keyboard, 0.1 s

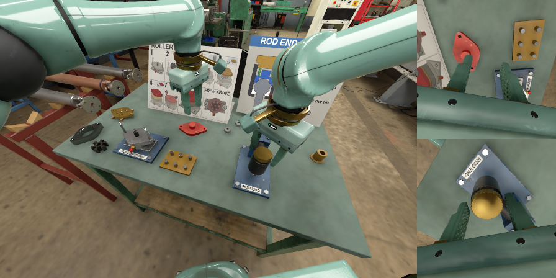R 144 289 218, 0 100 1, -62 -1 79, 55. L -49 255 378, 0 100 0, -58 0 -81, 43. Base. Camera 425, 0 73 68, 100 0 0

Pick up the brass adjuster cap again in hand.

R> q11
